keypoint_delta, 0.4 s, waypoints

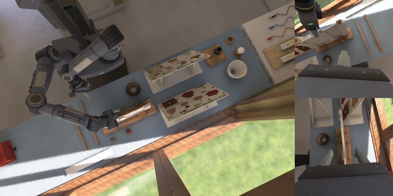R -173 1262 56, 50 84 21, 40 -1 -92, 72. L -359 1200 177, 25 87 -42, -96 28 1, 0. Base. Camera 1520, 0 99 14, 100 0 0

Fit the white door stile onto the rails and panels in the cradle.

R411487462504512477492500473 L475535497468494481468507492 B500500500
